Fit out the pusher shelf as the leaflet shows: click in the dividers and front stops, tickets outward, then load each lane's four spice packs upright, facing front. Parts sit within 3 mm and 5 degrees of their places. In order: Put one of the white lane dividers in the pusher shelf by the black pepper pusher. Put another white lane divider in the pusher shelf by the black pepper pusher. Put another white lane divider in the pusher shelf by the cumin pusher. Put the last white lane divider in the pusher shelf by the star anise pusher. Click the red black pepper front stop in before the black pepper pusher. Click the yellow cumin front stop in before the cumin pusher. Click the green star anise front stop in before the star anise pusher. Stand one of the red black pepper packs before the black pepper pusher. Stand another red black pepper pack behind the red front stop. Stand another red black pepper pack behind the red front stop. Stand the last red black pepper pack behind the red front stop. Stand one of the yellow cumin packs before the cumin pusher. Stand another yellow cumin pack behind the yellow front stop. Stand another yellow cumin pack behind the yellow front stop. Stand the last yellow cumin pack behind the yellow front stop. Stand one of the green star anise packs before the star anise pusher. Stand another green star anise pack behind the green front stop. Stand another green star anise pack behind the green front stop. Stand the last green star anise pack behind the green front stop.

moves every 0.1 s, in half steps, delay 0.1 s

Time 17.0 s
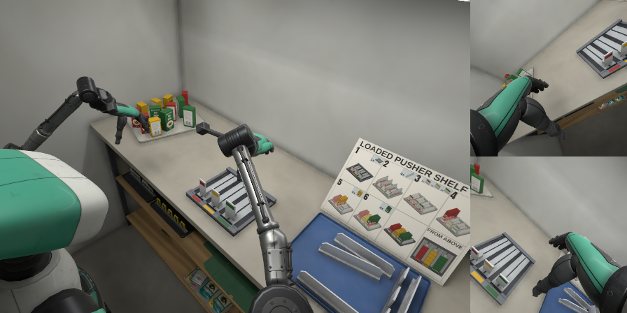C536 R518617406507598520549479584096t515488623i521606624m504606625r487607622l472604602e523608298 L416632458500600501432500427096t515512623i521394624m504394625r487393622l472396602e338638418

R502494469482520509500e493488510
R501496472485518506500e496494511
R501498474486516505500
R499496478489512506500
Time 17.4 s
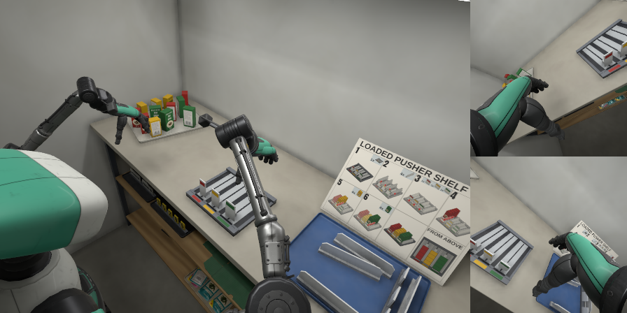C536 R519617398503600507562492578096t515488623i521606624m504606625r487607622l472604602e522606300 L416632458500600501432500427096t515512623i521394624m504394625r487393622l472396602e338637418

R500496483491510504500
R500496487494508502500
R500498490496506501500
hold
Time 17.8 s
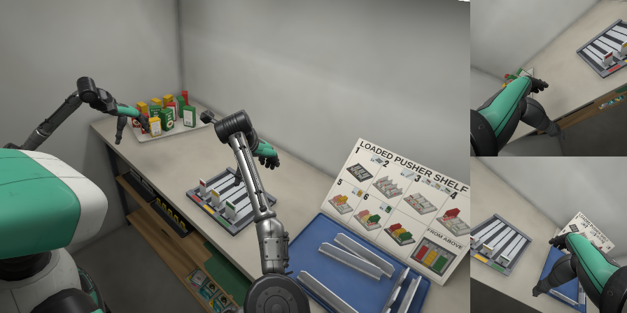C536 R519616395501600502568498573096t515488623i521606624m504606625r487607622l472604602e522605301 L416632458500600501432500427096t515512623i521394624m504394625r488393622l472396602e338637418

hold
hold
B501500500
B505502499
B511504499
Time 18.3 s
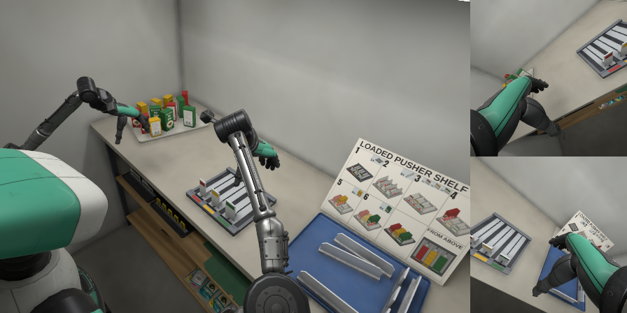C536 R519616394501600501569499573096t515488623i521606624m504606625r487607622l472604602e522604301 L416632458500600501432500427096t515512623i521394624m504394625r487393622l472396602e338637418

B518506498
B523508497
B528510496
B532511496
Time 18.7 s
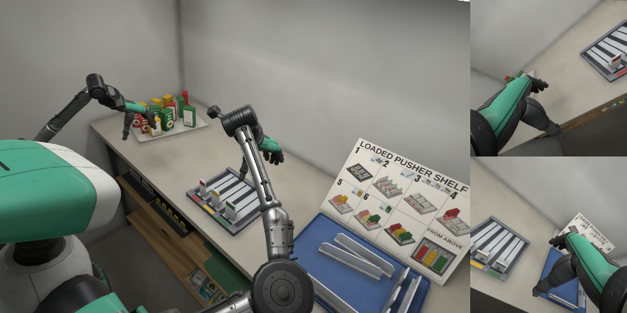C536 R523616402501600501569499572096t515488623i521606624m504606625r487607622l472604602e525604307 L421632467500600501431500427096t515512623i521394624m504394625r487393622l472396602e341637426

B535511496
B537512496
B538513495
B537513495
